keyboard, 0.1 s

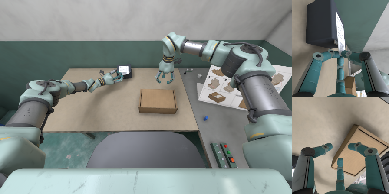R 120 457 497, 0 100 3, -8 3 -100, 48, tips 0 -32 147, 27 16 147, -27 16 146. L -196 528 625, 70 22 68, -4 -94 34, 3, tips 0 11 143, 7 -4 141, -8 -5 141. Base. Head 0 52. Camera 601, 0 79 61, 100 0 0

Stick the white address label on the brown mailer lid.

L> w3 z10 thumb 0 -1 0 index -1 1 0 middle 2 1 0
